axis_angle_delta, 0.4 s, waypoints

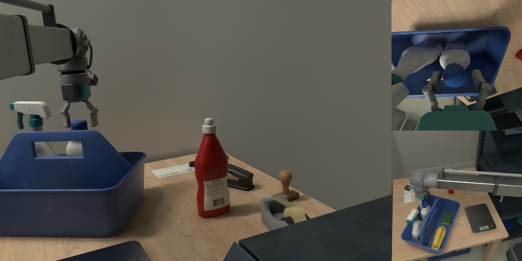R 380 932 209, 1 1 -100, 85 -52 0, 58. Camera 282 -23 400, 38 90 -24, 91 -40 -7

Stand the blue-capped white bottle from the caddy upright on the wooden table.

position: 0.0 0.0 0.0; rotation: -0.97 0.26 -0.01 0.3; gripper: 1.5
